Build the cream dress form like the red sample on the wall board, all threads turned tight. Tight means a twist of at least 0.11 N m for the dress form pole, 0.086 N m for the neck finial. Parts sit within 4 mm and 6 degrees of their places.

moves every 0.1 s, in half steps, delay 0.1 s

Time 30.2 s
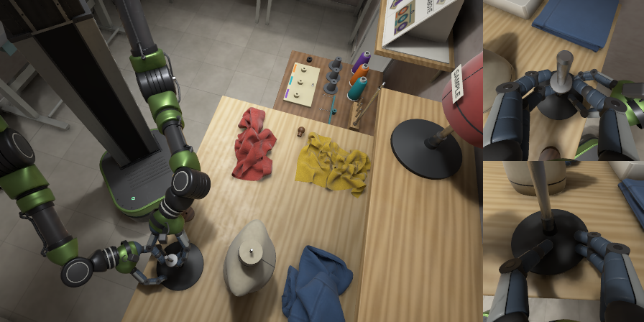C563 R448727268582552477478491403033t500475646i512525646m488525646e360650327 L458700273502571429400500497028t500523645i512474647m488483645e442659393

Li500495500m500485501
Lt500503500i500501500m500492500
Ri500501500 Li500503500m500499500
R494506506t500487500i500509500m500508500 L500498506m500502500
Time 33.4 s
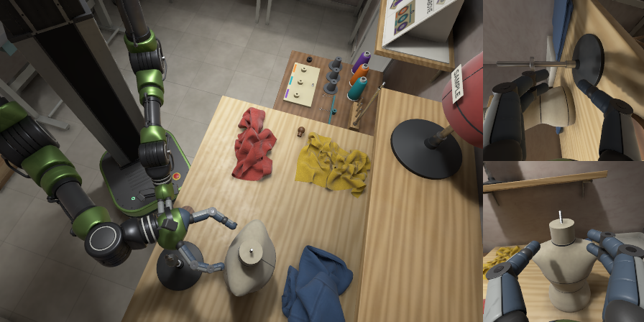C563 R496654275595512472472500404070t500456645i512543647m488542646e375647334 L453712296522526406494597526044t500531645i512470647m488470646e426669428

R557506487t500507500i500495500m500495500
R564506485t500501500i500499500m500499500
R559506486t500506500i500495500m500495500
R544504489t500499500i500501500m500501500
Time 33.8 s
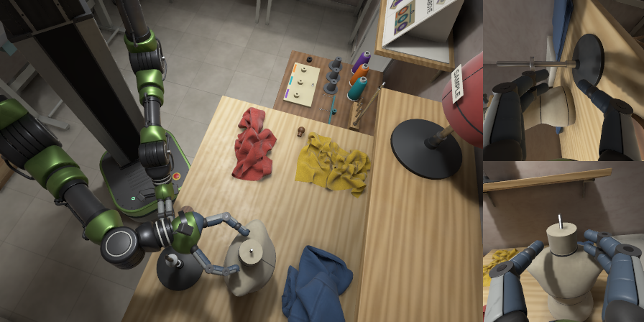C563 R505654272595512471471500404062t500460645i512539647m488539646e381640330 L453712296522526406494596526044t500531645i512470647m488470646e426669428

R528502492i500501500m500501500
R513500498i500501500
hold
hold
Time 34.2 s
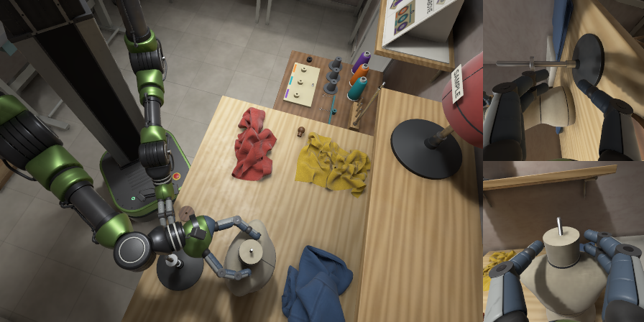C563 R510655271595512471471500404062t500460645i512539647m488539646e387632326 L453712296522526406494596526044t500531645i512470647m488470646e426669428

Rt500504500i500496500m500496500
Rt500505500i500495500m500495500
Rt500505500i500495500m500495500
Rt500505500i500495500m500495500
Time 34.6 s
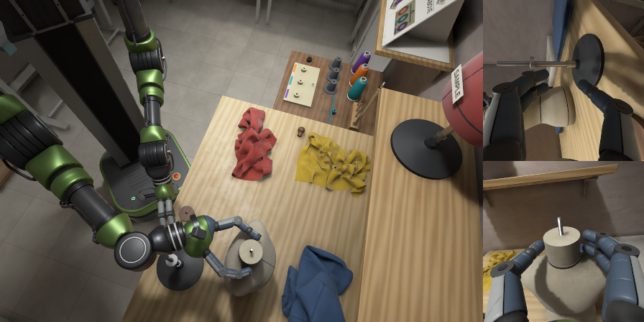C563 R510655271595512471471500404056t500463645i512536647m488536646e388631326 L453712296522526406494596526044t500531645i512470647m488470646e426669428

Rt500505500i500495500m500495500
Rt500499500i500495500m500495500
Rt500499500i500495500m500501500
Rt500501500i500499500m500499500
Rt500511498i500495499m500493499
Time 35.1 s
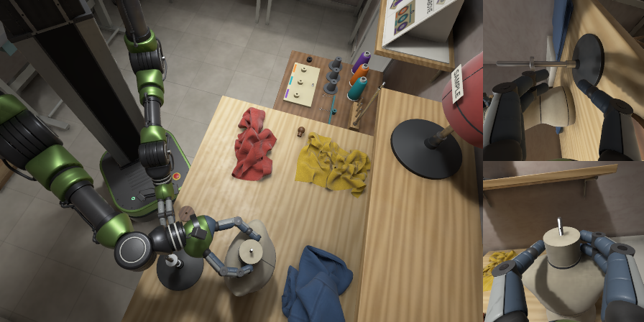C563 R510655271595512471471500404051t500464646i512530647m488534647e388631326 L453712296522526406494596526044t500531645i512470647m488470646e426669428

Rt500521495i500488497m500485497
Rt500526492i500482495m500481495
Ri500482495m500481495
R496496501i500481495m500479495
R496490501
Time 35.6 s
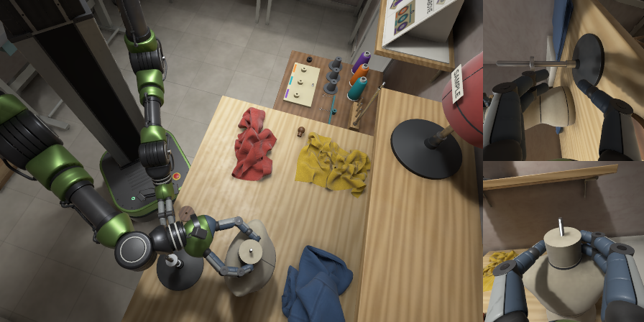C563 R510655271595512471471500404046t500468645i512530646m488533647e388631326 L453712296522526406494597525044t500531645i512470647m488470646e426669428

R496478501
R497460501
R497442501
R497440503
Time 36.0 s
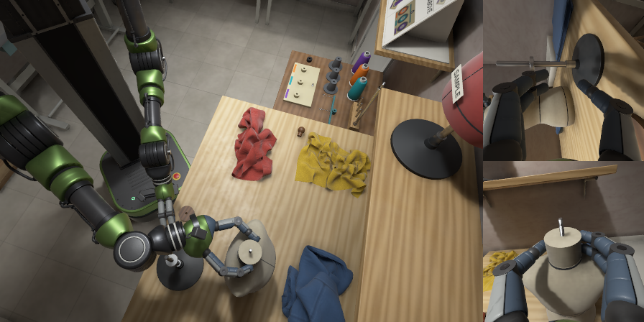C563 R510654271595513471471501404046t500468645i512530646m488533647e387632327 L453713296522526406494596526044t500531645i512470647m488470646e426669428

R496446505
hold
hold
hold
